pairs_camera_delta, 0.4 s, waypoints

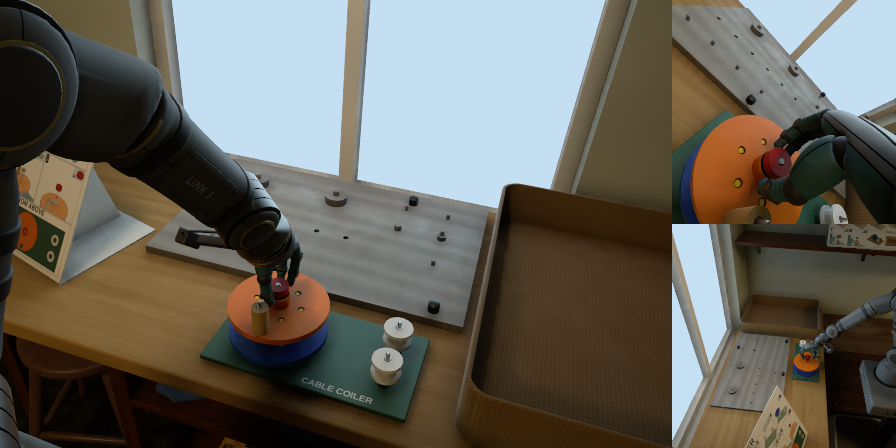R -78 86 778, -5 83 56, 37 -50 78, 35, tips 13 16 104, 20 63 105, 6 63 105. Base. Camera 613, 4 -82 -56

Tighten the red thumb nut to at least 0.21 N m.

position x=+0 y=-2 z=+0 rotation rx=+2.2 ry=-31.8 rz=-21.6 grip=+1 thumb thumb_x=+0 thumb_y=-1 thumb_z=+0 index index_x=+0 index_y=+0 index_z=+0 middle middle_x=+0 middle_y=+0 middle_z=+0 | base forward=+0 left=+0 turn_left=+0.0
